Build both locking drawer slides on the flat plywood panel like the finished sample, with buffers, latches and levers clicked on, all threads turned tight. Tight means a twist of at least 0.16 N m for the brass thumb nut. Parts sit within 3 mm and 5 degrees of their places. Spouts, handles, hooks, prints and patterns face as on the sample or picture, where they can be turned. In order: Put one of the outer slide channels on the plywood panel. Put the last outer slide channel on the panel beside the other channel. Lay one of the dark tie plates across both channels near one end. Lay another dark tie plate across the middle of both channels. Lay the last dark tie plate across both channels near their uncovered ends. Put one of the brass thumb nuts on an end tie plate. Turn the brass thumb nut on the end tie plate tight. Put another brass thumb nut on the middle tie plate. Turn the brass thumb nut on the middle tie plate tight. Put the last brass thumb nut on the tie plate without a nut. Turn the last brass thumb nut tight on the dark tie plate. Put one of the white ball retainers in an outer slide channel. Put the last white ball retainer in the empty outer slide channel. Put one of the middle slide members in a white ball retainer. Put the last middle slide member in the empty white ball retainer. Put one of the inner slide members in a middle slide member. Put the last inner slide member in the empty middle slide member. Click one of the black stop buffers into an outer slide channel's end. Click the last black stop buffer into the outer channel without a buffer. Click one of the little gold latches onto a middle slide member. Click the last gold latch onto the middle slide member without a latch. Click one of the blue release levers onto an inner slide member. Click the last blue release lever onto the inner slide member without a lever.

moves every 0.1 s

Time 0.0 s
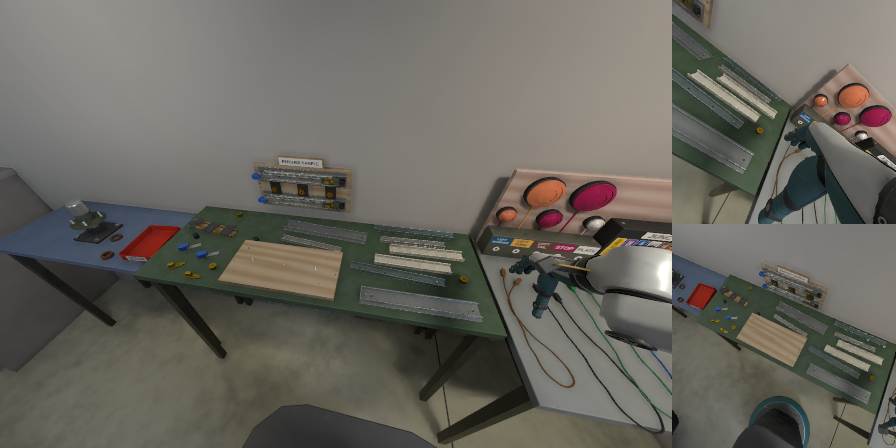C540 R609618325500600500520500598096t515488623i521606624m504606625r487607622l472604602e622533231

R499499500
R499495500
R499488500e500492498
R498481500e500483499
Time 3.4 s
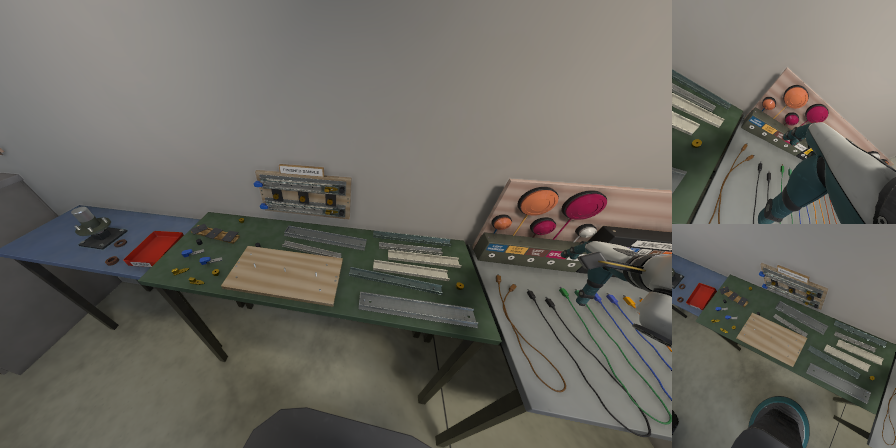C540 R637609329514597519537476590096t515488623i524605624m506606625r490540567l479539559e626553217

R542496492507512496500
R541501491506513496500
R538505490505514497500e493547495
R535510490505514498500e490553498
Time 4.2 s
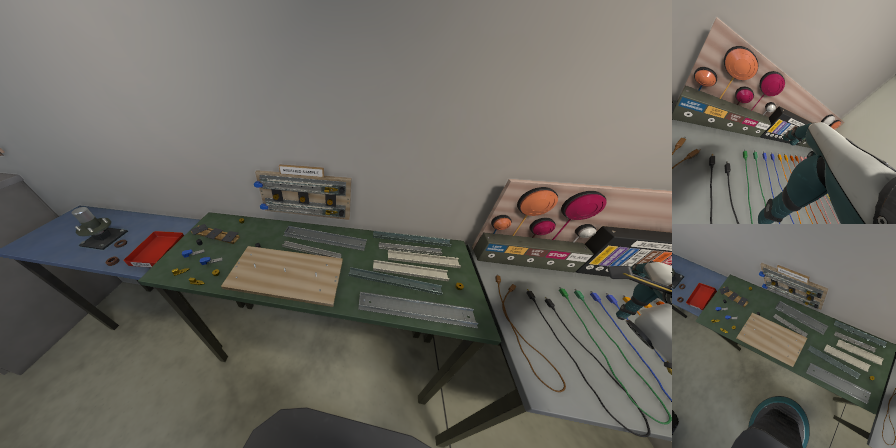C540 R664617322526594524565465568096t515488623i524605624m506606625r490540567l479539559e618593216

R505530499498511504500
R499532502497510504500
R493532506497508505500
R488531509497507505500
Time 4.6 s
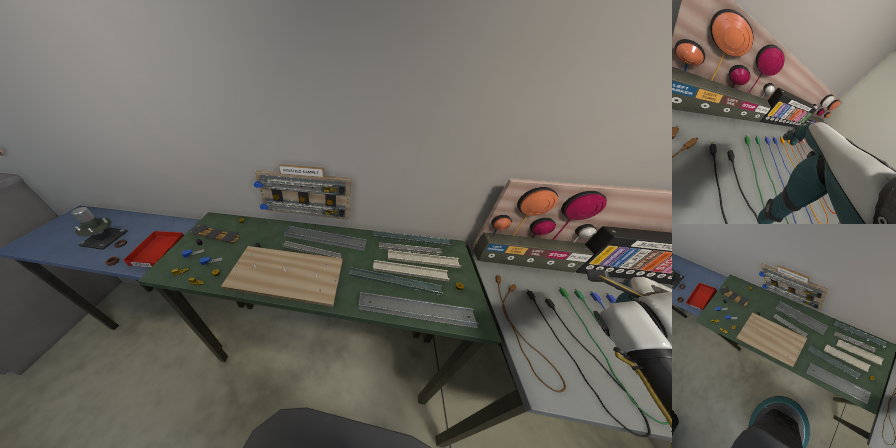C540 R665630322523596517575471559096t515488623i524605624m506606625r490540567l479539559e609609225

R483528511497506506500
R480527512496505506500
R478523513496503506500
R477520514496502506500
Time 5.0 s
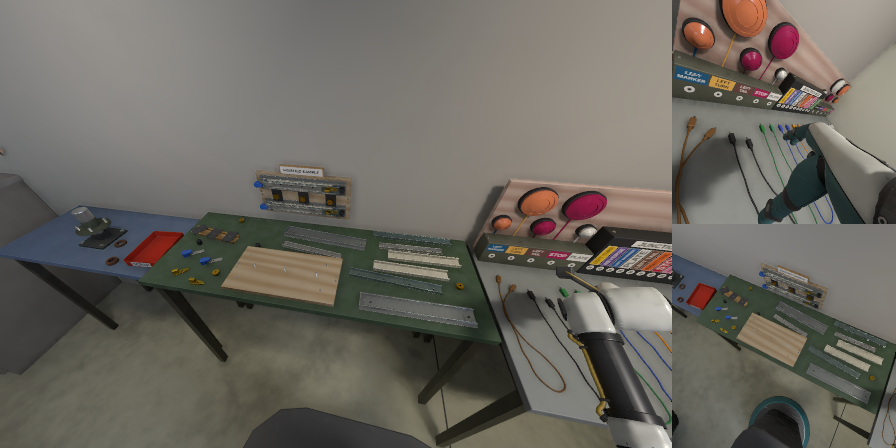C540 R659640326517598512581479555096t515488623i524605624m506606625r490540567l479539559e599619236

R477516514496501505500
R478514513497501504500
R480510512497500504500
R484507509498500503500
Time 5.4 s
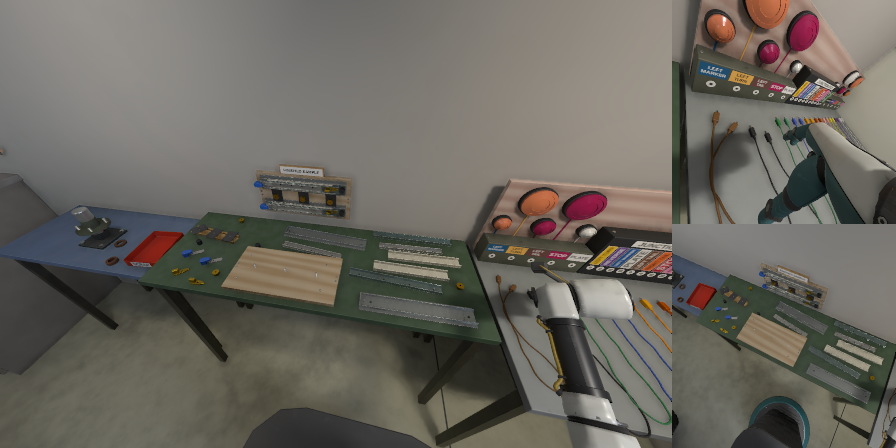C540 R650648331509599507583488555096t515488623i524605624m506606625r490540567l479539559e591624244

R487504507498500502500
R491503504499500501500
hold
R498499500
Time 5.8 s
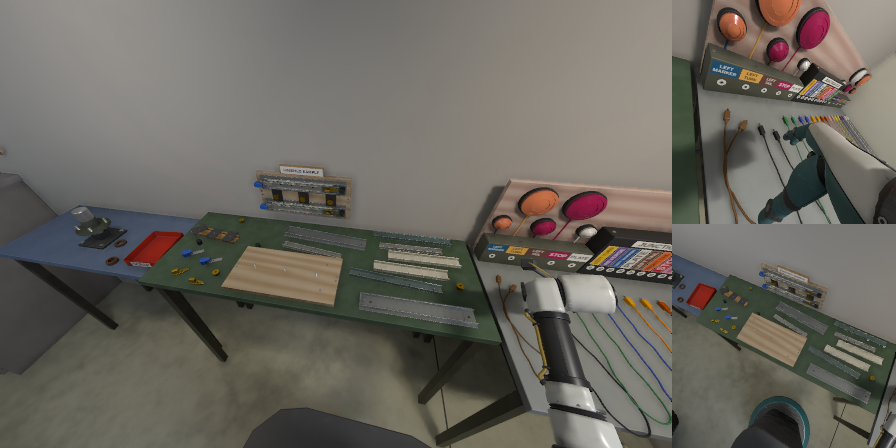C540 R646650333507600505583491555096t515488623i524605624m506606625r490540567l479539559e589625247

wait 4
R498498499
R497496499
hold
hold
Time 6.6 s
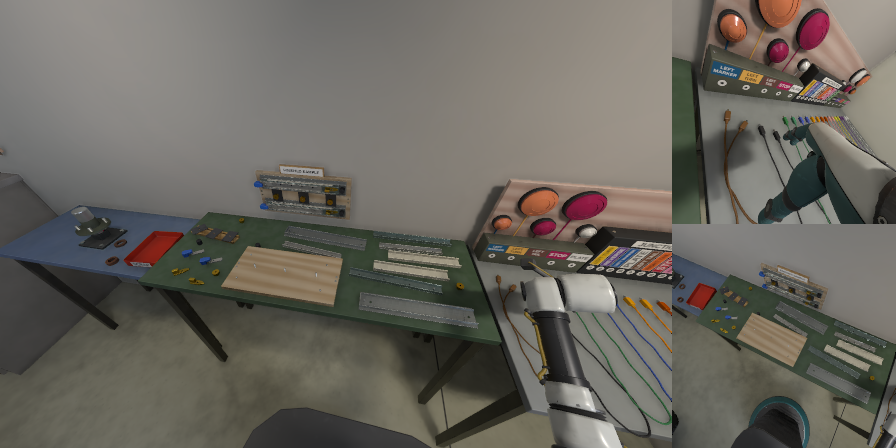C540 R646649334507600505583491555096t515488623i524605624m506606625r490540567l479539559e588625247

hold
R498506498t500509501i500488501m500491500
R497513498t500512501i500485501m500488500
R497516497t500512501i500487500m500488500
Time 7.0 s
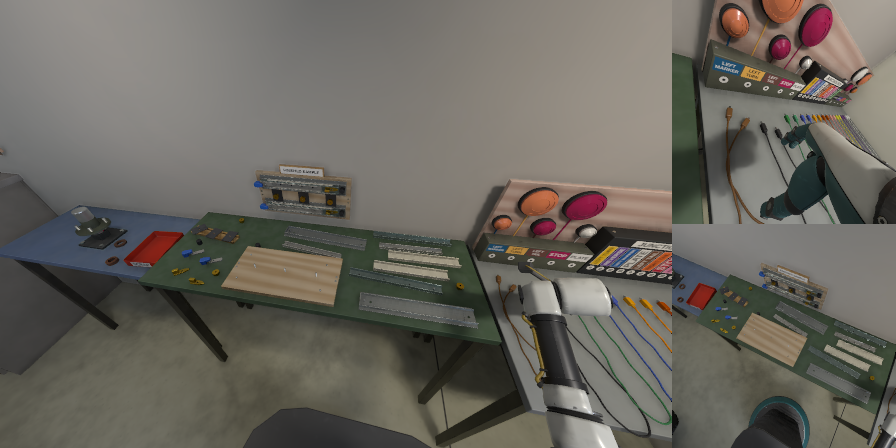C540 R645653333507600505583491555083t515497624i524593626m506597625r490540567l479539559e588625247

R497512498t500512500i500489500m500488500
R498506498t500513500i500488500m500488500
Rt500513500i500487500m500488500
Rt500512500i500488500m500488500
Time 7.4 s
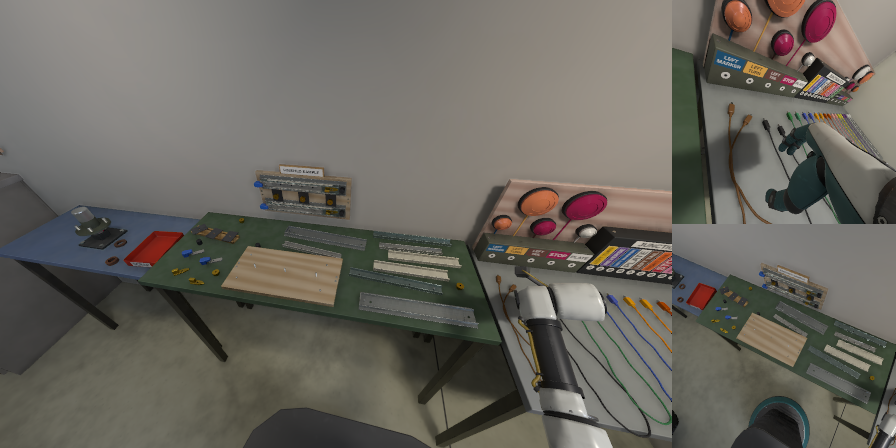C540 R645655333507600505583491555054t515512624i524578625m506583625r490540567l479539559e587626246

Rt500511500i500488500m500488500
Rt500510500i500488500m500488500
Rt500509500i500488500m500488500
Rt500509500i500494500m500488500
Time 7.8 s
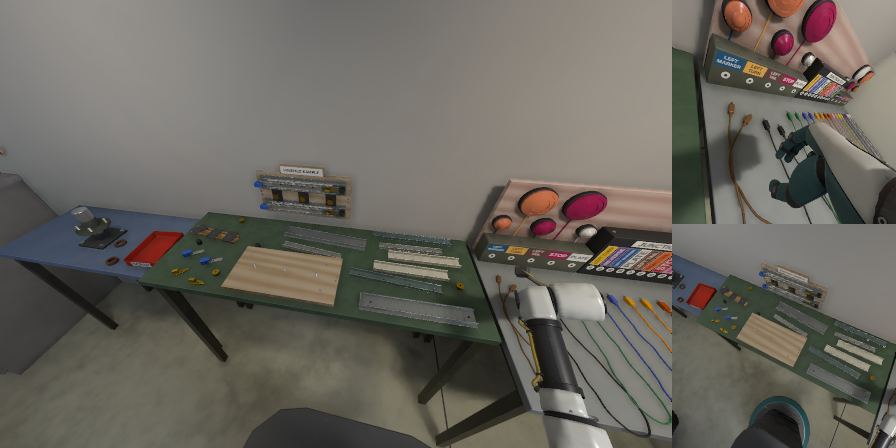C540 R645655333507600505583491555028t515523624i524564626m506568626r490540567l479539559e587626246

Rt500510500i500494500m500495500
Rt500506500m500494500
Rt500504500 B501502504
Rt500501500m500498500 B503507513
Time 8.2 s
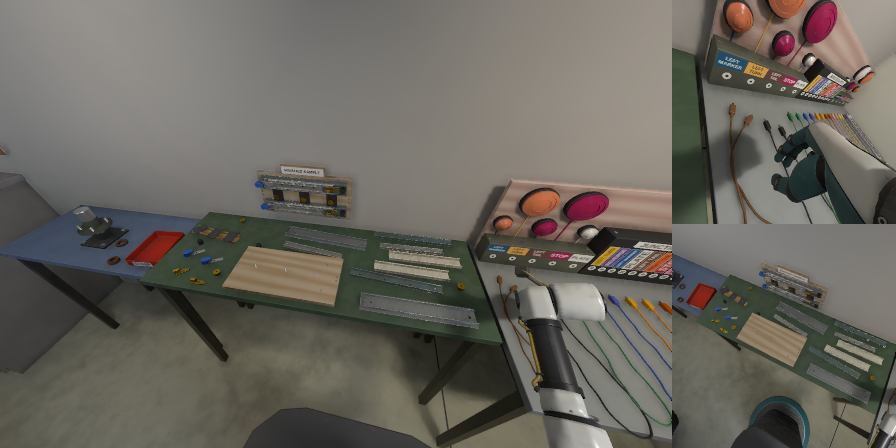C540 R645655333507600505583491555015t515531625i524560626m506561626r490540567l479539559e586626246

Rt501507498i499496499m500496498r500500498 B506513525
R496498502500500500500t500503500i500501500m500499500r500500499 B510519538
Ri500501500 B512525549
Rm500501501r500500501l500500501 B514530558
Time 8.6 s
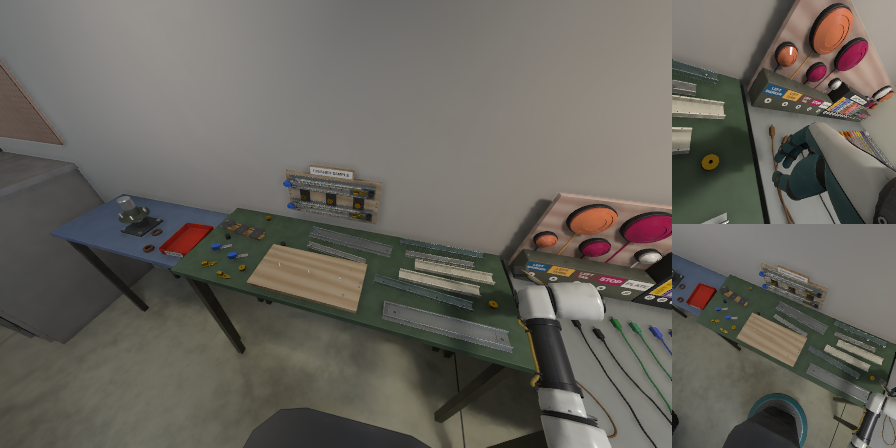C540 R644655333507600505583491555011t515534624i524560625m506560625r490540565l479539559e585627247

B515534565
B517537571
B517539576
B517540578
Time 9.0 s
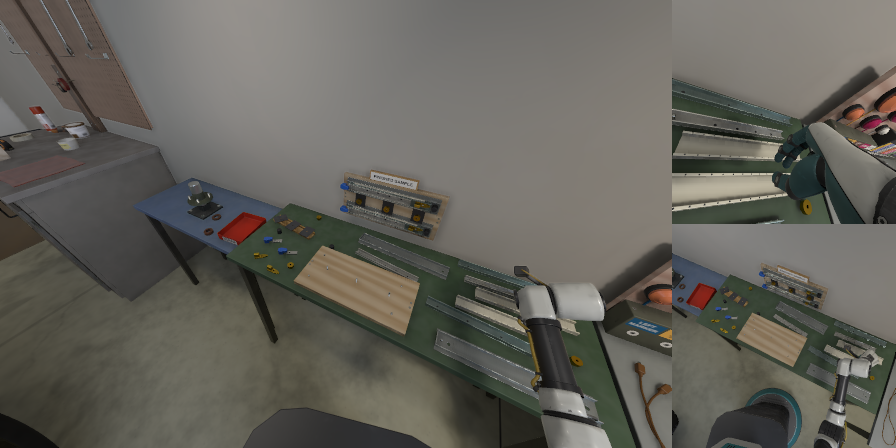C540 R645655333507600505583491555011t515534625i524560625m506560626r490540566l479539560e586627245

B518541579
B518540577
B517538573
B515534567
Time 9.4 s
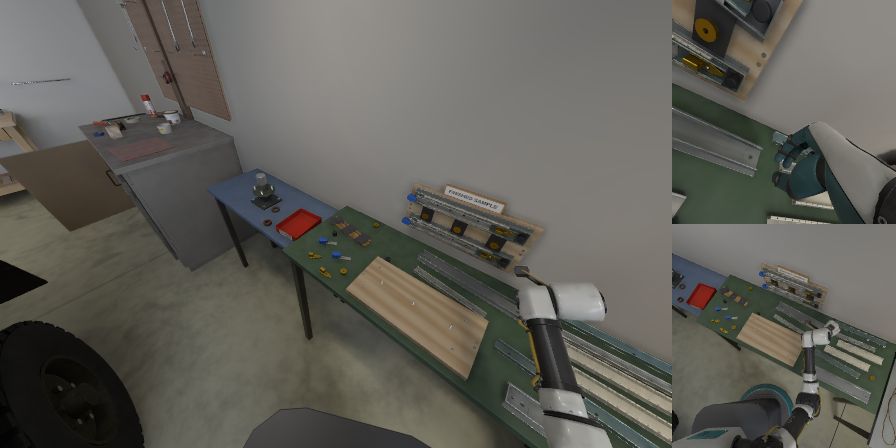C540 R645655332507600505583492555011t515534625i524560625m506560626r490540566l479539560e587626245

B513530558
R501498497 B512526550
B510520540
B507514529
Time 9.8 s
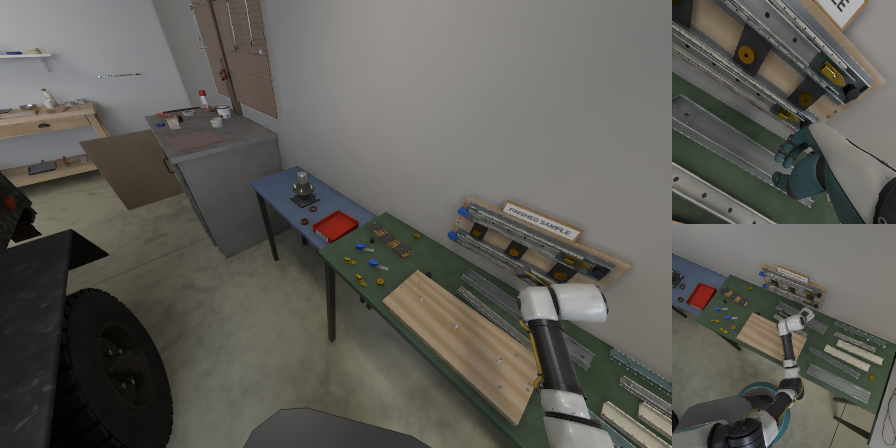C540 R646655332507600505583491555011t515534625i524560625m506560626r490540566l479539560e589626243

B504508517
hold
hold
hold
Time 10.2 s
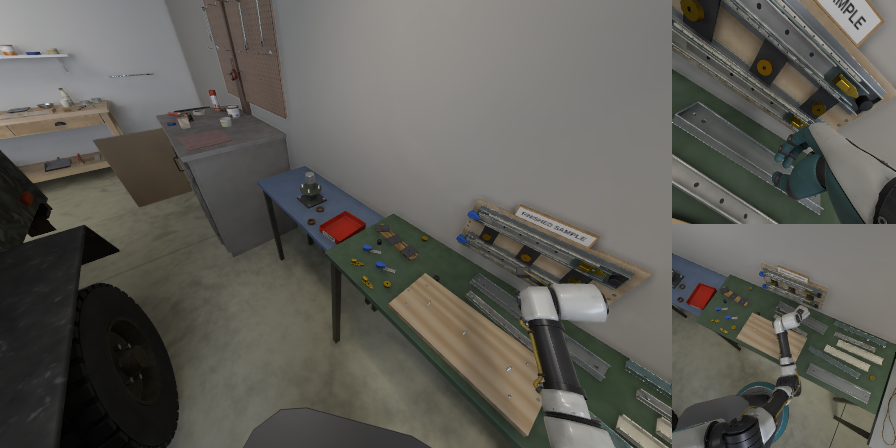C540 R646656332507600505583491555011t515534625i524560625m506560626r490540566l479539560e587626245

hold
hold
R500505508
R503514513
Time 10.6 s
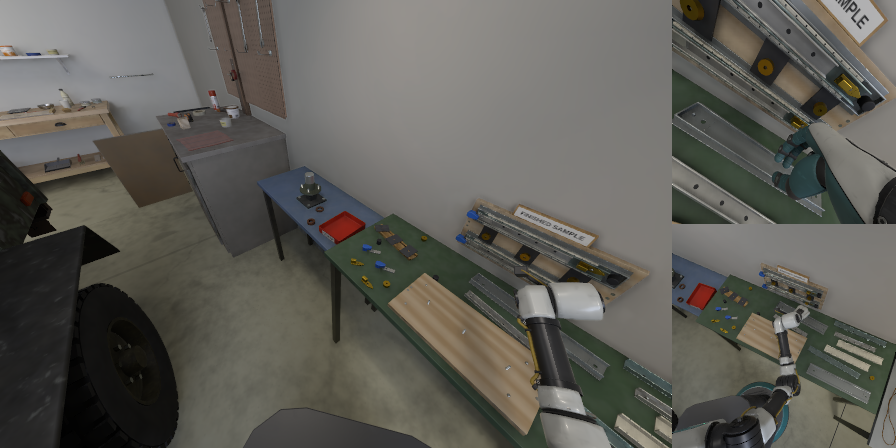C540 R646657334507600505583492555011t515534625i524560625m506560626r490540566l479539560e587626247

R504526514
R503532509
R501531504
R499526501
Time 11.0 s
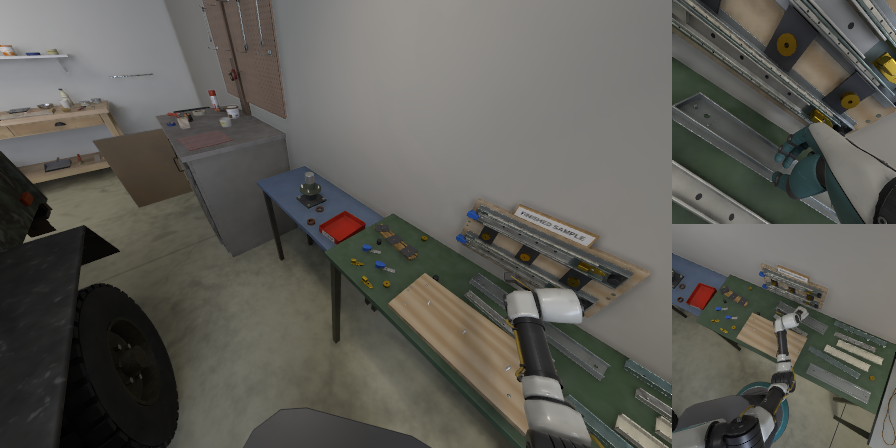C540 R647668338507600504583492555011t515534625i524560625m506560626r490540566l479539560e583626252

R498516500
R498509499
R499503499
hold
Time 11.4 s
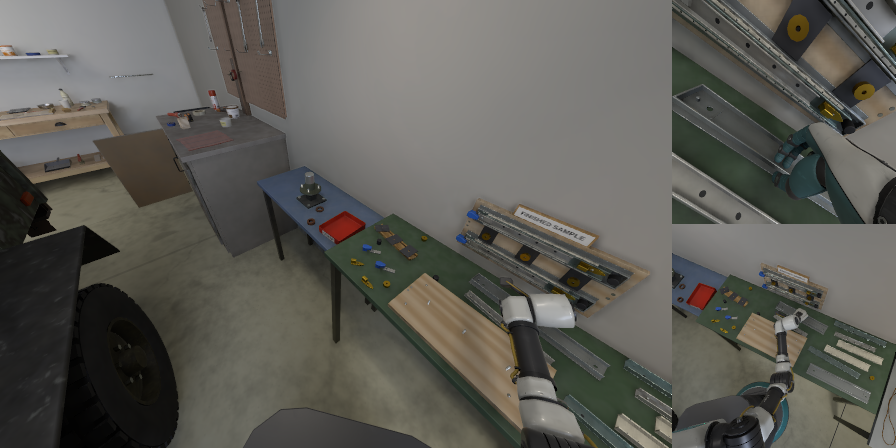C540 R647673338507600505583491555011t515534625i524560625m506560626r490540566l479539560e582627252

hold
hold
R501498499500501499500
R502498499
R501500499
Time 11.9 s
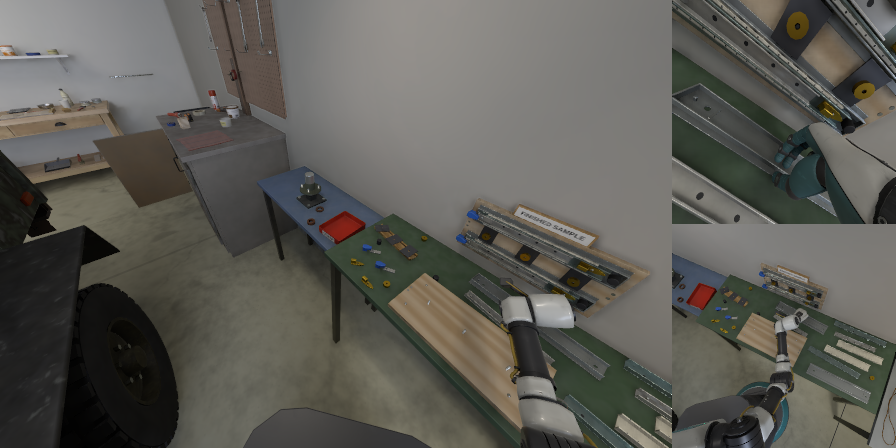C540 R648674338508600505583491555011t515534625i524560625m506560626r490540566l479539560e581627253

R500500499
R499500499
hold
hold
Rt500506500i500495500m500495500
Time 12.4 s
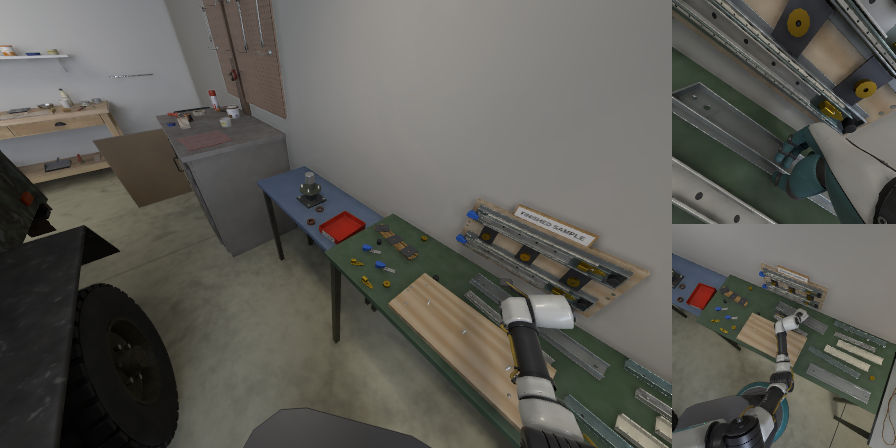C540 R648674338508600505583491555011t515534625i524560625m506560626r490540566l479539560e581627253

hold
Rt500506500i500494500m500494500
Rt500501500i500494500m500494500
Rt500504499i500498500m500499499
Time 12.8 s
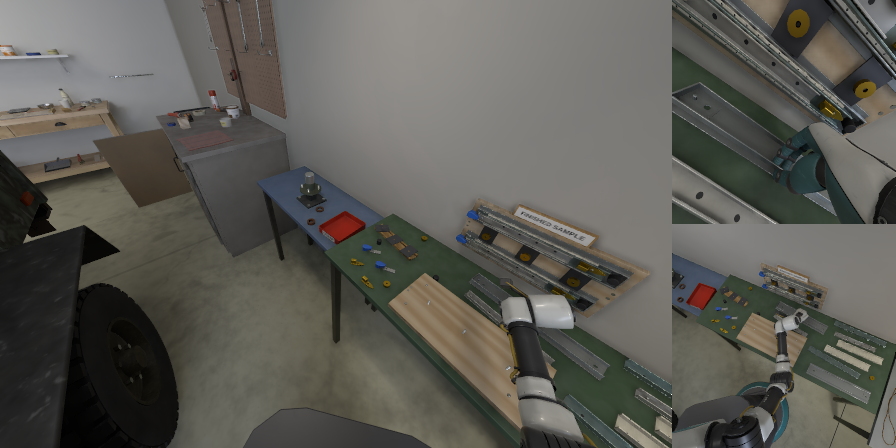C540 R648674338508600505583491555002t515537625i524554626m506554626r490540566l479539560e582627253

Rt502519492i498493496m500492495r500500498l500500498
Rt504535482i496486492m499486490r500500497
R499495500t506544473i495480489m498481487l501500497
R500491500m498481488r500500497l501501497
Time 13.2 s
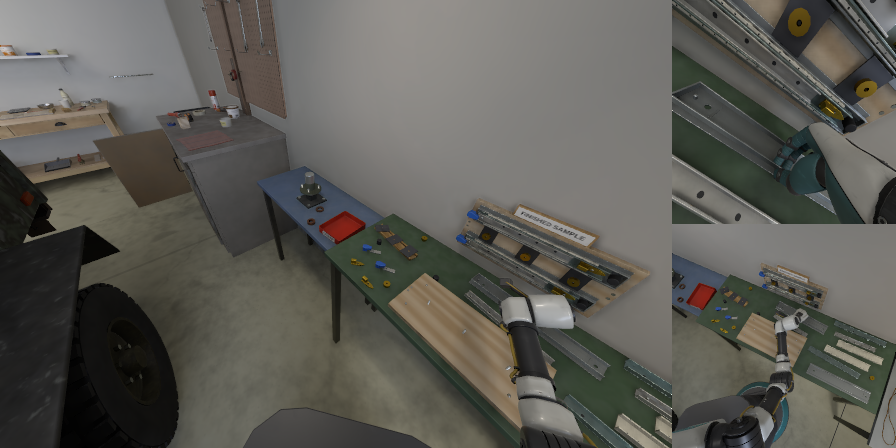C540 R648674338507600504583492554000t515539624i523553625m506553624r490540564l479539557e581627253

R500485500t507543474r500500497
R498480499i496482491l500500498
R494480496i496484492r500500497l500500498
R490478493
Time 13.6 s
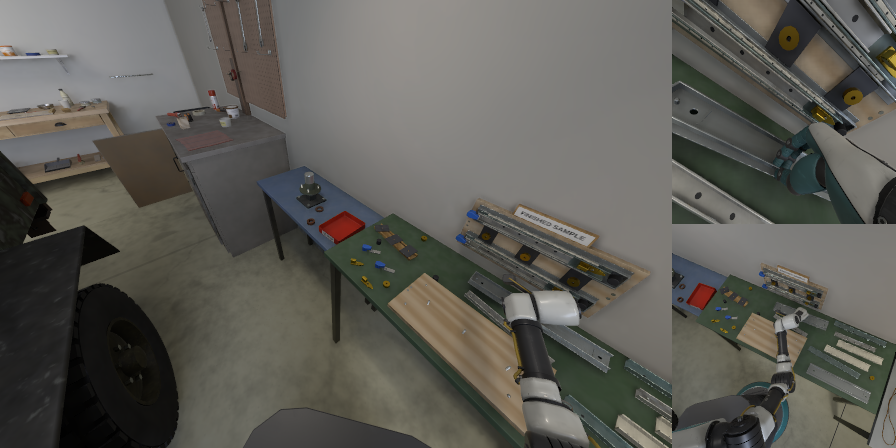C540 R646669337507600505583491555000t514539624i524550624m507553624r491540560l479540555e582627251

R489473491i496485492r500500497l500501498
R490466491501499500500
R493468491500493500500r499501498l500501498
R495473489500487500500
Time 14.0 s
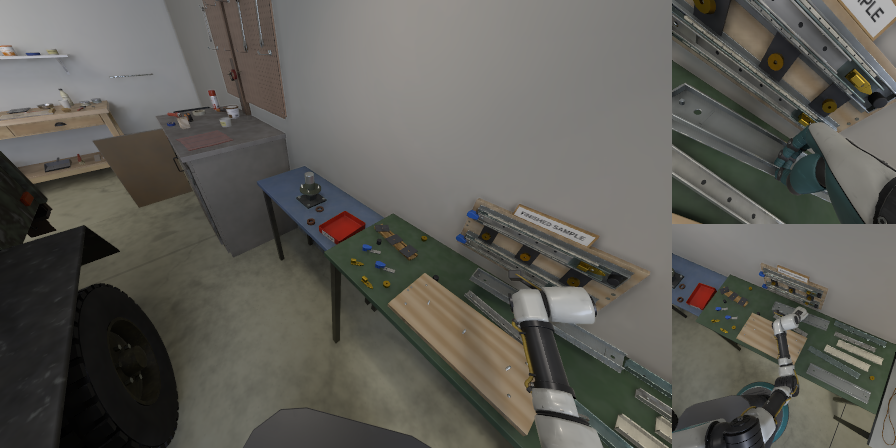C540 R644659334507600505580491559000t513539624i521552624m507553624r490540558l479541552e585628246

R495483485500480499500
R495490482501475500500t510542474i498483491r500501499l500501499
R494496481501473500500
R494496481501472500500
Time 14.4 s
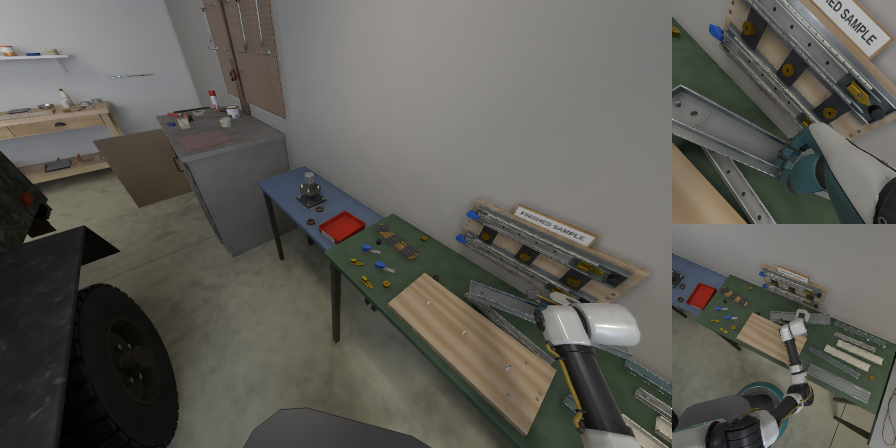C540 R642656327505600507557491581000t513539624i523551624m507553624r490541557l478542551e594624232

R494496481500472500500m498481488r500501499
R494495481500472500500
R494496481501472500500
R495496481501473500500
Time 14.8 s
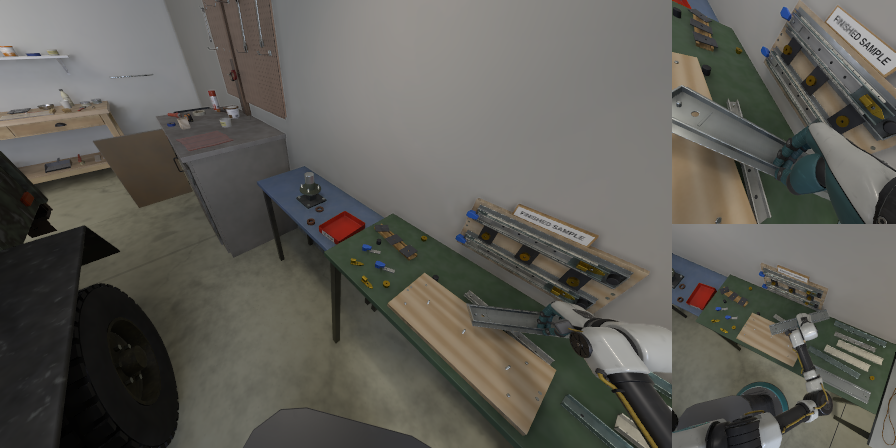C540 R640656320502600508523492597000t513539624i523551624m506553624r490542556l478542551e606613218

R495497481501472500500
R495496482501472500500
R495497481500472501500
R496496481500473501500
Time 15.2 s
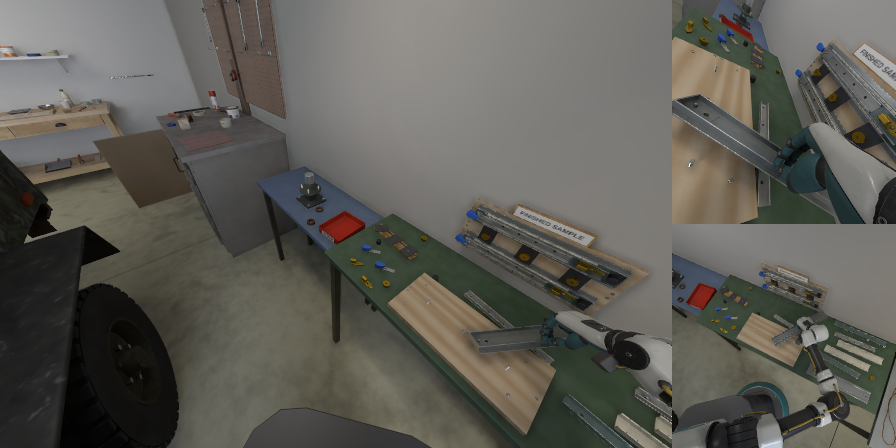C540 R638656313499600508486492599000t515550621i523552624m505549623r490542556l478542551e615598211

R496497481500473500500t507535478r500501499
R496501481500473500500t505530480m499486491
R495501482500473501500
R495500482500472501500
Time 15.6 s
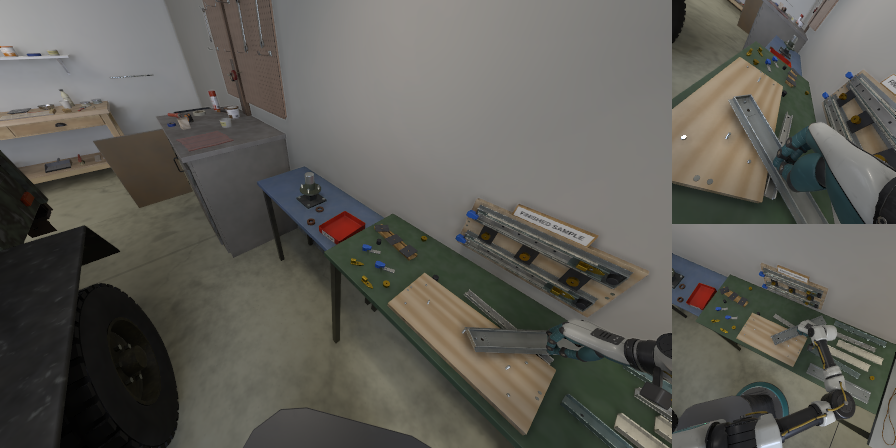C540 R636656306496600508452491587000t516550621i524552624m506549623r490543556l478542551e619591212

R494498482500472501500
R494498482500472500500
R494498481500472500500t505528482i496483491m499487492r499501499l500500499
R494499481500472500500t503520488i497488495m499491495r499501498l500501498
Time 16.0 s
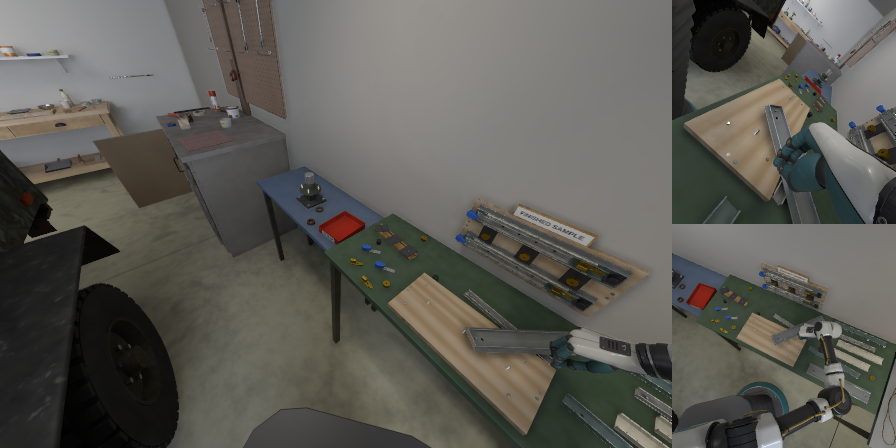C540 R635656300494600506426491567000t516550621i523552624m506549623r490543555l478542551e618593216

R494499482499472500500t501513493i499492497m499495498
R494498482499473500500t500504497i501496499m500499500r500501498l500501498
R494498482499473500500t499495500i501500500m501504502r500501498l500501498
R494498482500473500500t499492502i500502501m501505503r500500501l500500501
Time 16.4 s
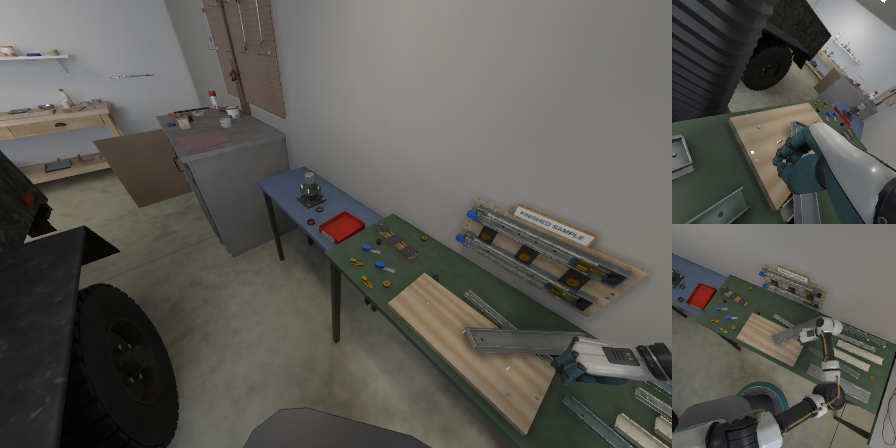C540 R633656292491600503405491531000t516548620i525554625m505550623r490544553l477543548e617597221

R495499484500475500500r500499503l501498503
R495499486499478499500r500499505l501497504
R496498489499485499500m500501500r500498505l501498504
R497498493499491500500t499496501i500497500m500498500r500498510l501498509
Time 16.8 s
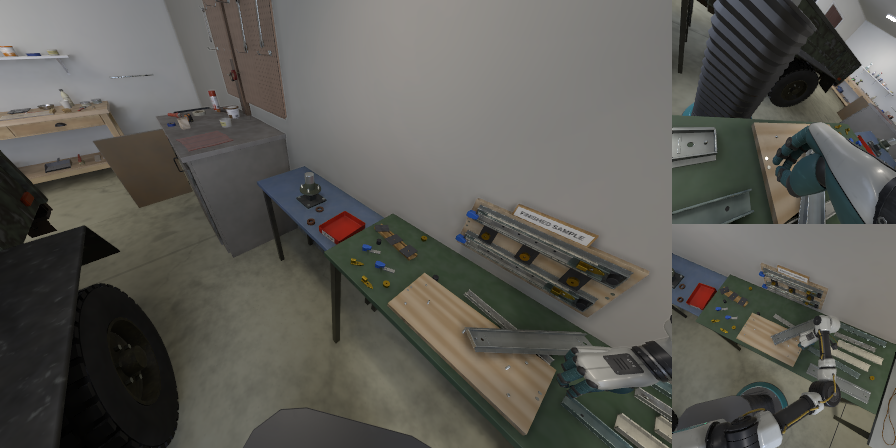C540 R631656287491600501401491506000t515542622i525555626m505554626r490542558l478541552e615600225

R499498496500496500500i500496500
Rt500498501m501498500r500499506
Ri499498500m501498500
R498499500t501500501
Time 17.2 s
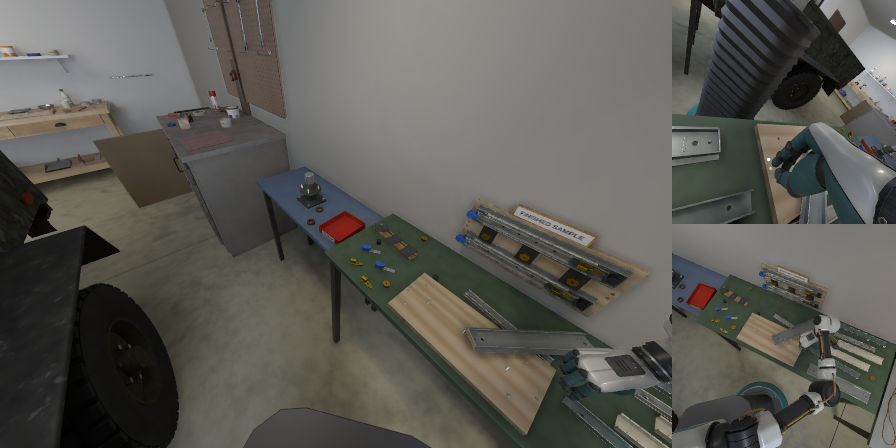C540 R631656286491600501400491503000t514539623i525552626m506552626r490540566l479539560e615600225

Rt501500500i499498499m500499499
Rt503517493i497489495m499490494r500500498l500500498
R499498501500501500500t503525489i496487494m499487493
R500498504499505500500t502511495i499499498m500499497
R501498509499511499500t500484502i502520503m501516502r500500501l501500500
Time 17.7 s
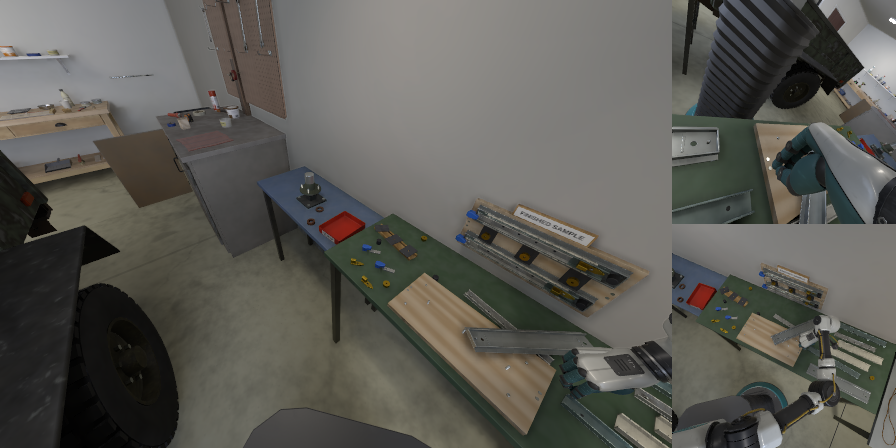C540 R632656287491600500401491505000t515544622i523549625m505548624r490540564l478539558e615601226

R502498515499520499500t500466502i502531502m500536503l500500501
R503498519498526499500t499465502i502532501m501531502r500500502
R504498522498529499500i499521499m500522500
R504498523498530499500t500491500
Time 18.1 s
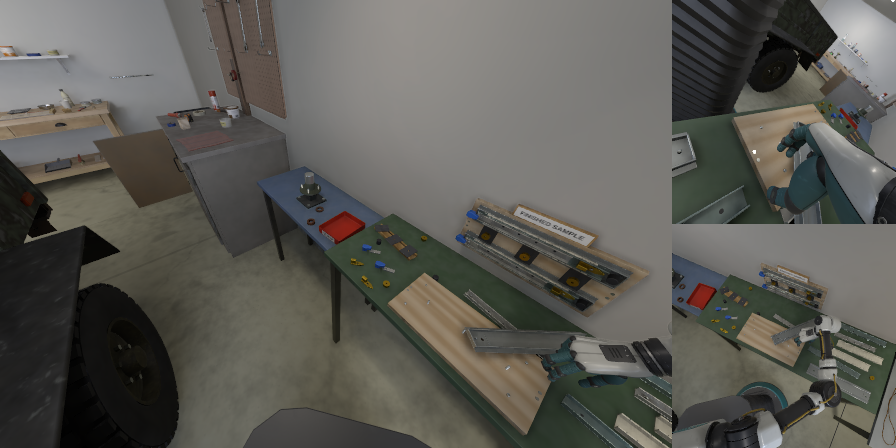C540 R633656294492600500407493536056t514511624i525582626m506582626r490540566l478539559e616600224

R504498524498530499500i498503499
R504498524498530500500
R504499523498530500500
R504498523498530500500
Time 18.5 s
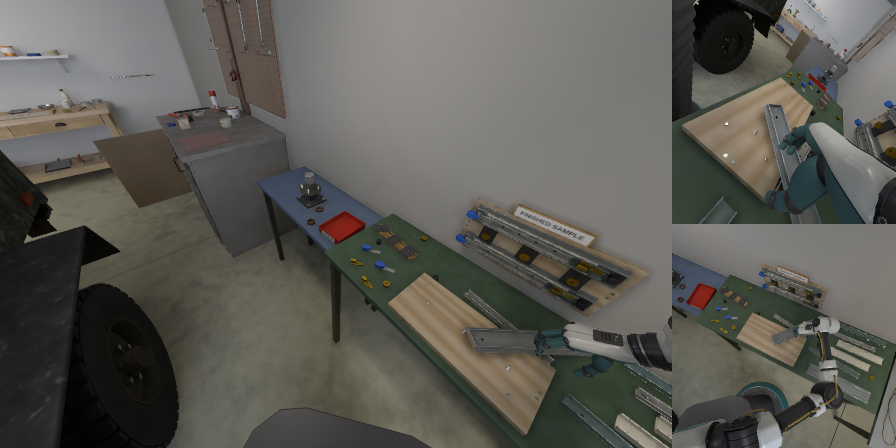C540 R635656303493600500429495570062t515508624i523585625m506585626r490540566l478539559e616599222

R504498523498531500500
R504498523499530500500
R504499524499530501500
R503499523498530501500
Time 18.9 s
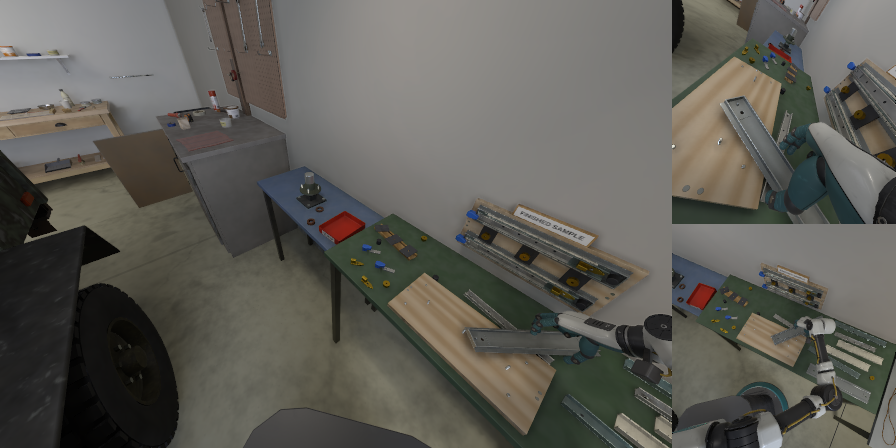C540 R637656312492600500463497593062t515508624i523585625m506585626r490540566l478539559e615601221

R503499522498528501500
R503498519499524501500
R502498514500518501500
R501498508500511500500
